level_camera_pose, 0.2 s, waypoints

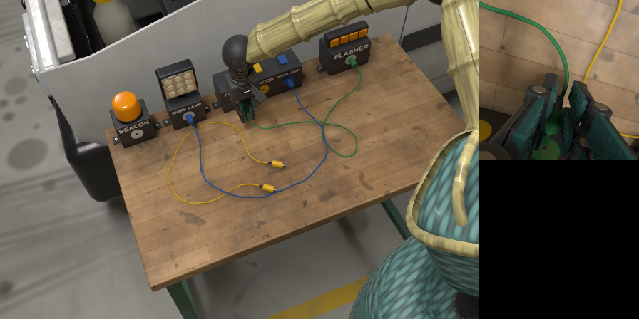R -79 1092 918, -2 100 5, -93 0 -36, 15. Base. Camera 1148, -7 82 57, 100 9 0
R480773480498600505407500464015 B500500500

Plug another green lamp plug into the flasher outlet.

R480773480498600505407500464000
